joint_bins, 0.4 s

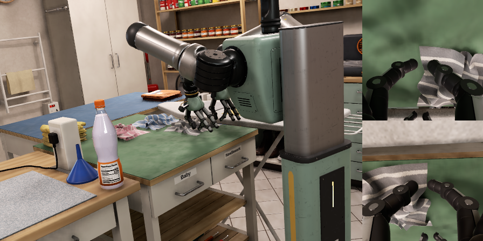R joints 113 29 -124 99 -56 18 -36, 565 -135 901, 4 15 -99, -96 -26 -8, 12, tips 0 -15 145, 23 99 132, 0 14 147, -23 100 131. L joints 114 17 -120 107 -56 10 14, 513 29 902, 10 -11 -99, 96 27 6, 12, tips 0 16 145, 23 -100 131, 0 -14 147, -23 -98 133. Torso joints 685. Base. Camera -897 942 1347, 84 -50 -24, -53 -84 -10

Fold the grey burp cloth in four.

128 128 128 128 128 128 128 69 128 127 128 128 128 128 128 129 128 128 128 128 128 128 128 128 128 128 128 68 128 128 128 128 128 128 128 128 128 128 128 128 128 128 128 128
